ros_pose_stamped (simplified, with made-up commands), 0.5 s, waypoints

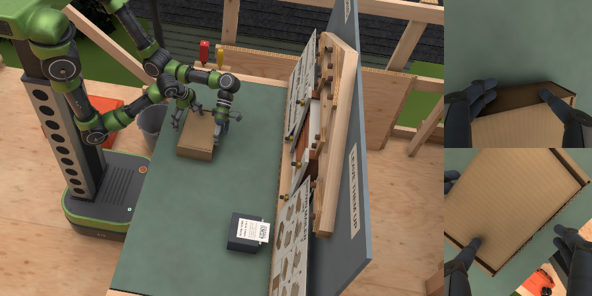R 458 -20 102, 11 -10 -99, -69 -73 -1, 119, tips 0 -70 145, 12 66 146, -12 66 147. L 603 -63 78, 3 -24 -97, -18 -96 24, 70, tips 0 44 146, 12 -43 147, -12 -43 147. Base. Camera 703 -1162 1472, -5 60 -80, 98 16 6
right_pose: {position: {x: 0.4579, y: -0.0201, z: 0.1021}, orientation: {x: 0.927, y: -0.368, z: 0.070, w: 0.023}}
right_gripper: {position: 0.1188}
right_thumb: {thumb_x: 0.0000, thumb_y: -0.0700, thumb_z: 0.1449}
right_index: {index_x: 0.0115, index_y: 0.0658, index_z: 0.1464}
right_middle: {middle_x: -0.0115, middle_y: 0.0660, middle_z: 0.1470}
left_pose: {position: {x: 0.6034, y: -0.0634, z: 0.0778}, orientation: {x: 0.989, y: -0.087, z: 0.024, w: 0.121}}
left_gripper: {position: 0.0702}
left_thumb: {thumb_x: 0.0000, thumb_y: 0.0444, thumb_z: 0.1458}
left_index: {index_x: 0.0115, index_y: -0.0425, index_z: 0.1469}
left_middle: {middle_x: -0.0115, middle_y: -0.0431, middle_z: 0.1465}
base: {forward: 0.0000, left: 0.0000, turn_left: 0.000}

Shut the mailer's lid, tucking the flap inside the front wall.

right_pose: {position: {x: 0.4536, y: -0.0193, z: 0.1343}, orientation: {x: 0.928, y: -0.366, z: 0.066, w: 0.033}}
right_gripper: {position: 0.1161}
right_thumb: {thumb_x: 0.0000, thumb_y: -0.0670, thumb_z: 0.1458}
right_index: {index_x: 0.0115, index_y: 0.0662, index_z: 0.1463}
right_middle: {middle_x: -0.0115, middle_y: 0.0661, middle_z: 0.1470}
left_pose: {position: {x: 0.6039, y: -0.0632, z: 0.0774}, orientation: {x: 0.988, y: -0.088, z: 0.024, w: 0.121}}
left_gripper: {position: 0.0704}
left_thumb: {thumb_x: 0.0000, thumb_y: 0.0448, thumb_z: 0.1449}
left_index: {index_x: 0.0115, index_y: -0.0428, index_z: 0.1469}
left_middle: {middle_x: -0.0115, middle_y: -0.0429, middle_z: 0.1465}
base: {forward: -0.0001, left: -0.0001, turn_left: 0.000}
